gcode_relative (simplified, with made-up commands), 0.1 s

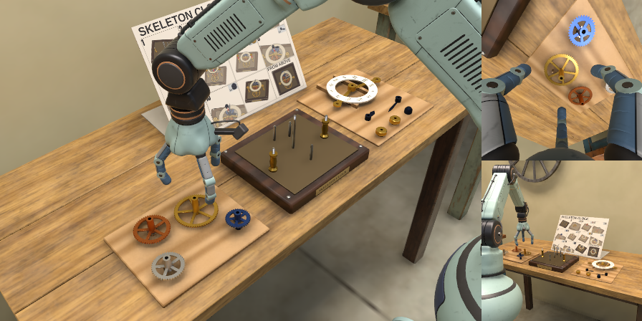R 522 97 109, -1 0 -100, 0 100 0, 103, tips 0 -61 147, 51 29 147, -51 29 147. Base. Camera 60 620 758, 42 -62 -66, -84 -54 -3

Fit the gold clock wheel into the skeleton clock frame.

G91 G1 X2.2 Y1.0 Z-3.3 A0.0 B0.0 C0.0 S92.8
M100 (thumb) 0.0 5.9 0.0
M100 (index) -1.1 -0.6 0.0
M100 (middle) 1.1 -0.6 0.0
